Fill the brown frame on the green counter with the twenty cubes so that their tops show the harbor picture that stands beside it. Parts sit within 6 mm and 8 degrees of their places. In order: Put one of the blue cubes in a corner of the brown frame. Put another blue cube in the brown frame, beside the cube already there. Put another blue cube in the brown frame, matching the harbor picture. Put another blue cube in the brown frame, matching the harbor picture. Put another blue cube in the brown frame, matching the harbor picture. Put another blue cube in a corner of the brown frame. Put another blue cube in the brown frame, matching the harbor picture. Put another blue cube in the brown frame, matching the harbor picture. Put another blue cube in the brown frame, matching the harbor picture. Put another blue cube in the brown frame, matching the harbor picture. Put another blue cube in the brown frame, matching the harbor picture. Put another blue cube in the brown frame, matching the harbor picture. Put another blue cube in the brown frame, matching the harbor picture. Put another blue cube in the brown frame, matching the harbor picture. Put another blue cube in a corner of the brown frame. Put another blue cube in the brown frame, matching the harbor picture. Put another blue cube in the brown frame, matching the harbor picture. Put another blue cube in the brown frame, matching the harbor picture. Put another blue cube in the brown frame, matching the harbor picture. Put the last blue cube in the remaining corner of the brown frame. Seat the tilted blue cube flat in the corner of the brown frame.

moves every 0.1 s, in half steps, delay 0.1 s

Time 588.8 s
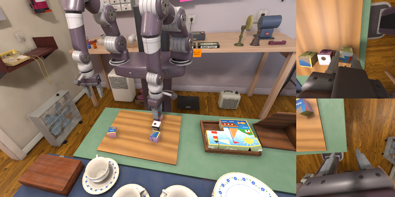C537 R418621424499600499401500510060e431498444 L504642400500600500548500588038e509516406

L513442496500488500500
L526452489500476500500
L541468485500464500500
L556480477500454500500
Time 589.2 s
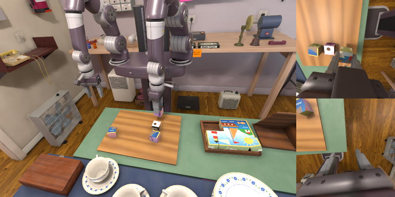C537 R418621424500600499401500510060e431498444 L507631399500600500540500592038e515506412

L566488473500446500500
L573494472501442499500
L575498472500440497500
L576500469499438499500
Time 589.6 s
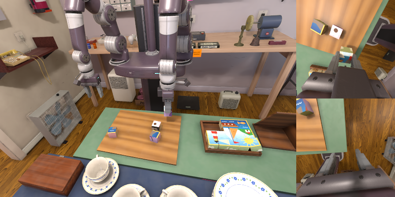C537 R418621424500600499401500510060e431498444 L519628394499600500504500600038e526504410

L576500469499438499500
L577500470499440499500
L577500470500440497500
L574500470501438499500
